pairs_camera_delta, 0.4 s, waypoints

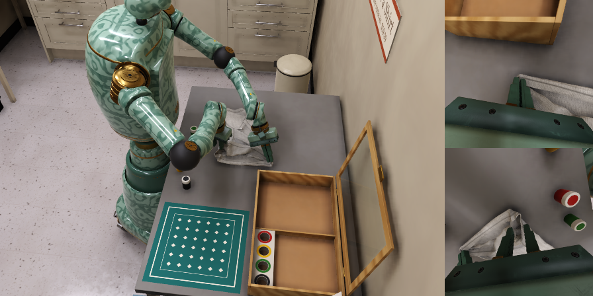R -17 -13 1647, 5 55 84, -86 -41 32, 21. L 191 43 1663, 31 89 33, -92 19 34, 2. Base. Camera 1261, -1 -69 -72

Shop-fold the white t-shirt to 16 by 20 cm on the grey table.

R: position x=+1 y=+19 z=+33 rotation rx=-2.8 ry=+1.4 rz=+5.5 | L: position x=+0 y=+0 z=+0 rotation rx=+0.0 ry=+0.0 rz=+0.0 grip=-1 | base forward=+0 left=+0 turn_left=+0.0
